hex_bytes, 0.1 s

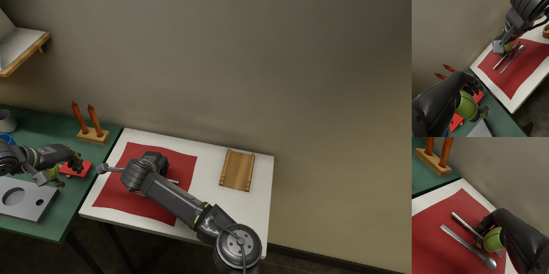R -147 792 509, 1 100 7, 11 -7 99, 8, tips 16 35 124, 21 58 125, 4 58 125, -12 55 122, -28 55 109. L -353 695 439, 0 100 -1, -48 -1 -88, 40, tips 15 -20 124, 21 -74 126, 4 -75 125, -12 -75 122, -28 -77 109. Base. Camera 1666, 3 76 65, 100 -3 0

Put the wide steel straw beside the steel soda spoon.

8047F9812800800800FFF800800800800800800800800800800800800800800800800800800800800800948800800800800800800800800800800800800800800800800800800
